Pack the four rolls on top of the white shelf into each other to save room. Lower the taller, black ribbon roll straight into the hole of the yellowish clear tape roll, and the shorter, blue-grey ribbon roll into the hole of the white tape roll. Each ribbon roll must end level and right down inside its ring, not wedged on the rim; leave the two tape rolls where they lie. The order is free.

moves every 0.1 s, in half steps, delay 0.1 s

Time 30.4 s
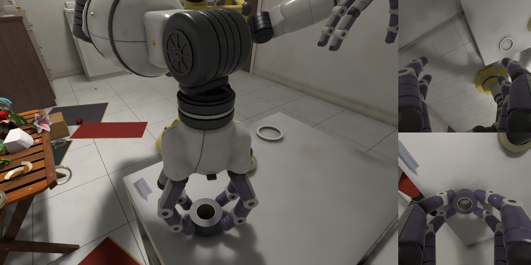C534 R504601319500600500599500512048t530463735i529538735m471537735r471462735e432519412 L630536424500600500401500488202t529617735i529383735m471383735r471617735e691489518

Rt500504498i500493497m500492497r500507497
R500500500t500509496i500488495m500486495r500513495
R500498500t500510497i500487496m500485496r500514496
R501484501m500487496
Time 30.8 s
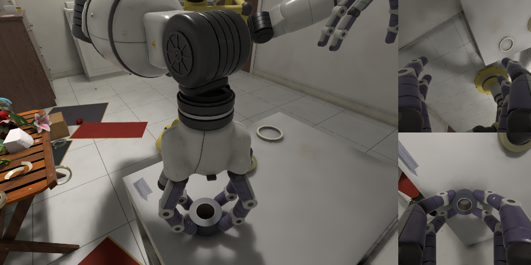C534 R504601319500600500599500512044t530465734i529535734m471534734r471465733e432519412 L630536424500600500401500488202t529617735i529383735m471383735r471617735e691489518

R503466506e507476504
R514446520r500511497
R526438539m500489497
R541444560
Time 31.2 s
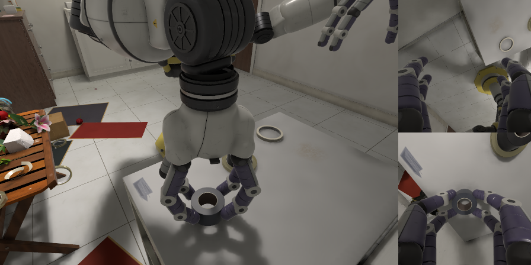C534 R506593322500600500599500512044t530465734i529535734m471533733r471466733e432514413 L630536424500600500401500488202t529617735i529383735m471383735r471617735e691490518

R553458576e488454511 Le500500500
R562476585e491458514
R562488588e496470510
R560496589e501478507
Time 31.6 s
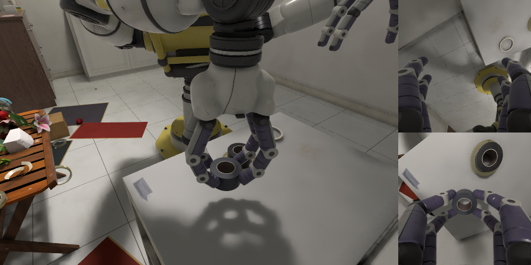C534 R518585338499600498599501512044t530465734i529535734m471533733r471467733e428504416 L630536424500600500401500488202t529617735i529383735m471383735r471617735e691490518

R562496590e504482507
R563500589e514482509
R562502588e518482510
R562498588e521484510
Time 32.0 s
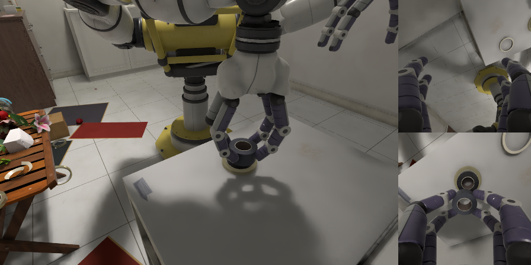C534 R531585357499600498599501512044t530465734i529535734m471532733r471468733e429498418 L630536424500600500401500488202t529617735i529383735m471383735r471617735e691489518

R564500591e524488510
R563500589e528486512
R563502589e531490512
R562502588e534492512
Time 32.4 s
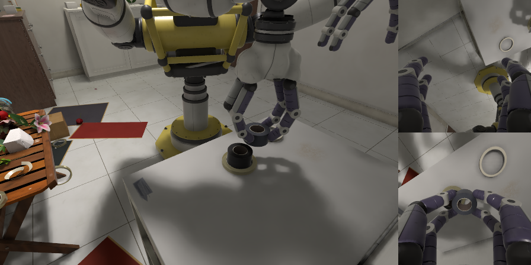C534 R544585377499600498599501512044t530465734i529535734m471532733r471468733e434493421 L630536424500600500401500488202t529617735i529383735m471383735r471617735e691489518

R563506589e538492514
R560514583e537498512
R558524583e538502511
R547538566e534510506
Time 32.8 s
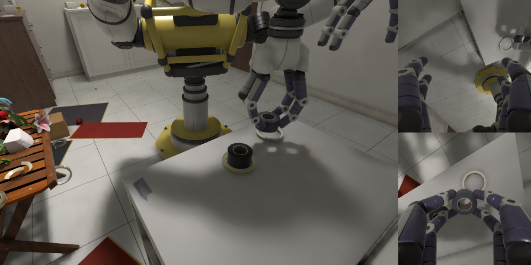C534 R557586395499600499599501512044t531465734i529535734m471532733r471467733e442491425 L630535424500600500401500488202t529617735i529383735m471383735r471617735e691489518

R534542547e524514502
R519536526e510516496
R507528510e500512494
R501514501
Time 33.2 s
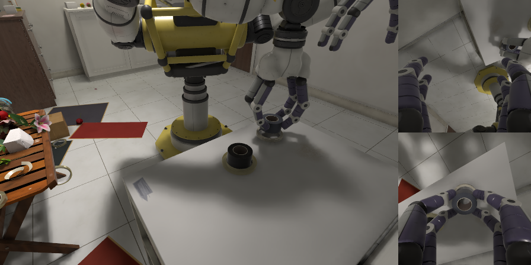C534 R563595404499600499599501512044t531465734i529535734m471533733r471466733e449493426 L630536424500600500401500488202t529617735i529383735m471383735r471617735e691489518

hold
R499500499
hold
hold
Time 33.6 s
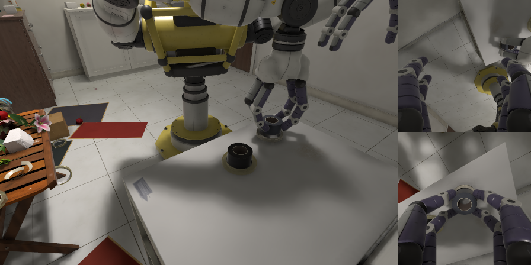C534 R563596405500600500599500512044t531465734i529535734m471533733r471466733e448494426 L630536424500600500401500488202t529617735i529383735m471383735r471617735e691489518

R500506497
R500510497
R500512497
R500512500t498509497i501487496m501490497r501510497
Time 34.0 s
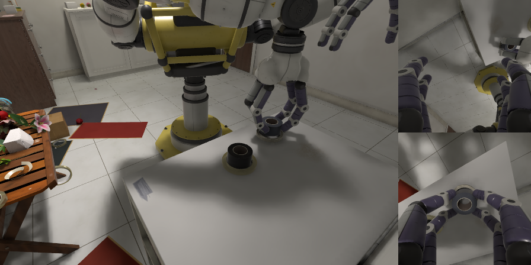C534 R563597404500600500599500512044t531465734i529535734m471533733r471466733e448494425 L630536424500600500401500488202t529617735i529383735m471383735r471617735e691489518

R500514500
R500518500
R500516500i501487496m501490497r501510497
R500512500i501487496m501489497r501510497
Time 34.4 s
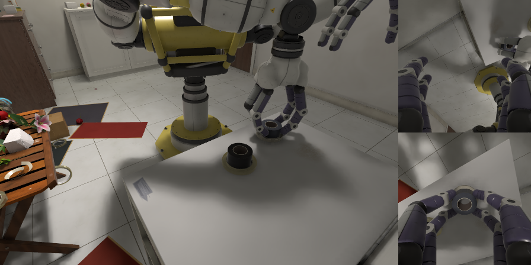C534 R563601404500600500599500512044t530465734i529535733m471533733r471466733e449496424 L630536424500600500401500488202t529617735i529383735m471383735r471617735e691489518

Ri501487496m501489497r501510497
Ri501487496m501489497r501510497
Ri501487496m501489497r501510497
Ri501487496m501489497r501510497
Rt499507498i501490497m501492498r501508498
Rt500502499i500497499m500497499r500503499
Rt500499500i500501500m500501500r500499500
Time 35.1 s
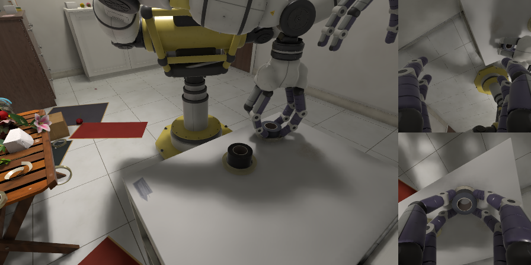C534 R563602404500600500599500512044t530465734i529535734m471533734r471466733e449497424 L630536424500600500401500488202t529617735i529383735m471383735r471617735e691489518

Rt500497500i500503500m500503500r500497500
Rt499497500m500503500r500497500
hold
R500498500t500494500i500506500m500507500r500494500
R500486500t500484501i500515501m500516501r500485501
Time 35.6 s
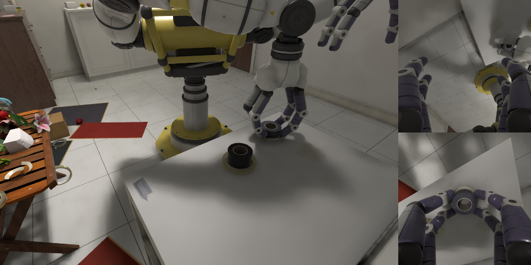C534 R563602404500600500599500512051t530461734i529538734m471537734r471463733e449497424 L630536424500600500401500488202t529617735i529383735m471383735r471617735e691489518

R500466500t500486501i500513501e497480508
R500440500t499492501e497468514
R500418500t499499500i500503500e498466516
R499410499e501468516
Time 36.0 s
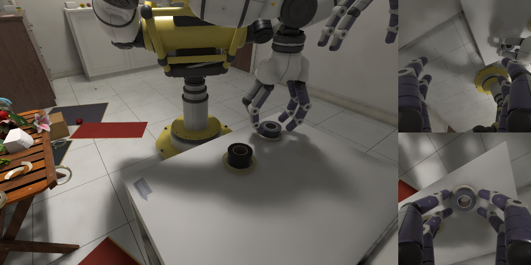C534 R563595404500600500599500512079t530447735i529551735m471552735r471449734e448493426 L630536424500600500401500488202t529617735i529383735m471383735r471617735e691489518

R500414500r500499500e501466518
R500434500e504472516
R501454501
R500480500
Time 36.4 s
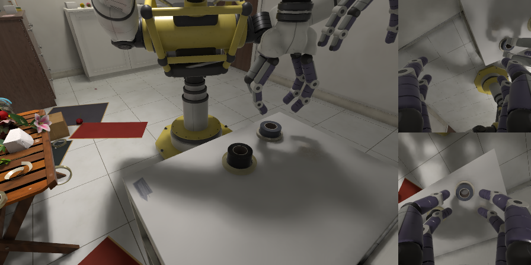C534 R563577404501600500599499512080t529447735i529553735m471552735r471448734e447486429 L630536424500600500401500488202t529617735i529383735m471383735r471617735e691489518

hold
hold
hold
hold
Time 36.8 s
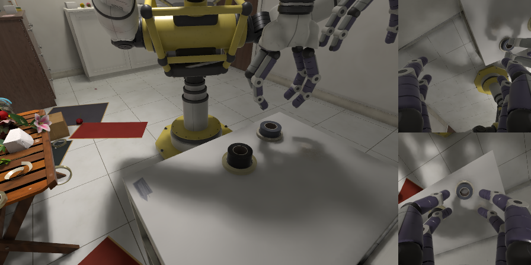C534 R563574404500600500599500512080t529447735i529553735m471552735r471448734e448485430 L630536424500600500401500488202t529617735i529383735m471383735r471617735e691489518

hold
hold
hold
hold
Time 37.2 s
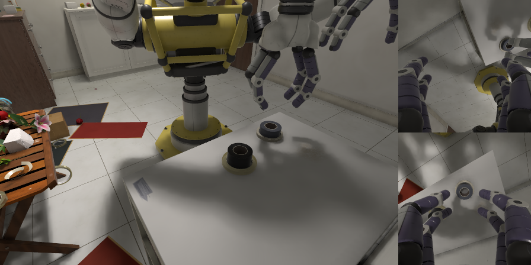C534 R563574404500600500599500512080t529447735i529553735m471552735r471448734e448485430 L630536424500600500401500488202t529617735i529383735m471383735r471617735e691489518

hold
hold
hold
hold
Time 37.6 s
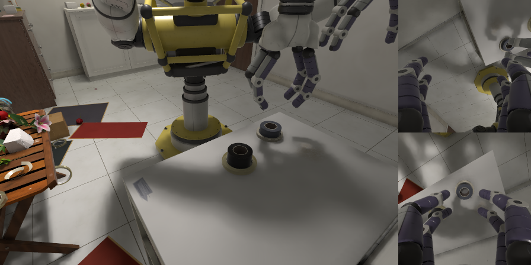C534 R563574404500600500599500512080t529447735i529553735m471552735r471448734e448485430 L630536424500600500401500488202t529617735i529383735m471383735r471617735e691489518

done
